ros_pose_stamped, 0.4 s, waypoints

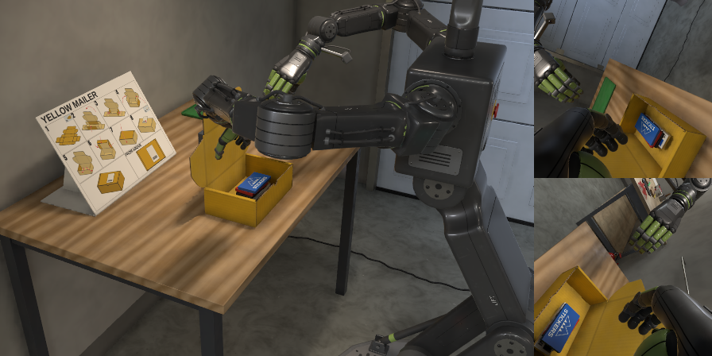R 477 -107 1075, 37 4 -93, 5 100 7, 60, tips 15 9 125, 21 84 125, 4 84 125, -13 85 122, -27 83 111. L 478 186 1054, 37 -15 -92, 29 96 -3, 60, tips 15 -9 125, 21 -84 125, 4 -84 125, -13 -85 122, -27 -87 109. Base. Camera -127 1270 1655, 37 -79 -48, -90 -43 1
right_pose: {position: {x: 0.4774, y: -0.1073, z: 1.0749}, orientation: {x: 0.033, y: 0.981, z: 0.028, w: 0.189}}
right_gripper: {position: 0.0602}
right_thumb: {thumb_x: 0.0150, thumb_y: 0.0092, thumb_z: 0.1245}
right_index: {index_x: 0.0206, index_y: 0.0843, index_z: 0.1252}
right_middle: {middle_x: 0.0041, middle_y: 0.0845, middle_z: 0.1254}
right_ring: {ring_x: -0.0129, ring_y: 0.0846, ring_z: 0.1219}
right_little: {little_x: -0.0269, little_y: 0.0835, little_z: 0.1107}
left_pose: {position: {x: 0.4780, y: 0.1865, z: 1.0540}, orientation: {x: 0.140, y: 0.969, z: -0.046, w: 0.199}}
left_gripper: {position: 0.0597}
left_thumb: {thumb_x: 0.0148, thumb_y: -0.0094, thumb_z: 0.1245}
left_index: {index_x: 0.0213, index_y: -0.0841, index_z: 0.1250}
left_middle: {middle_x: 0.0036, middle_y: -0.0841, middle_z: 0.1251}
left_ring: {ring_x: -0.0126, ring_y: -0.0846, ring_z: 0.1217}
left_little: {little_x: -0.0273, little_y: -0.0866, little_z: 0.1094}
base: {forward: 0.0000, left: 0.0000, turn_left: 0.000}

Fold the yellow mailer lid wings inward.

right_pose: {position: {x: 0.4994, y: -0.1424, z: 1.0646}, orientation: {x: -0.156, y: 0.965, z: 0.024, w: 0.207}}
right_gripper: {position: 0.0604}
right_thumb: {thumb_x: 0.0152, thumb_y: 0.0091, thumb_z: 0.1245}
right_index: {index_x: 0.0206, index_y: 0.0845, index_z: 0.1252}
right_middle: {middle_x: 0.0041, middle_y: 0.0843, middle_z: 0.1254}
right_ring: {ring_x: -0.0129, ring_y: 0.0844, ring_z: 0.1219}
right_little: {little_x: -0.0278, little_y: 0.0867, little_z: 0.1093}
left_pose: {position: {x: 0.5385, y: 0.1462, z: 1.0529}, orientation: {x: 0.264, y: 0.943, z: -0.047, w: 0.195}}
left_gripper: {position: 0.0601}
left_thumb: {thumb_x: 0.0149, thumb_y: -0.0095, thumb_z: 0.1246}
left_index: {index_x: 0.0215, index_y: -0.0848, index_z: 0.1256}
left_middle: {middle_x: 0.0036, middle_y: -0.0839, middle_z: 0.1250}
left_little: {little_x: -0.0274, little_y: -0.0863, little_z: 0.1093}
base: {forward: 0.0000, left: -0.0001, turn_left: 0.000}
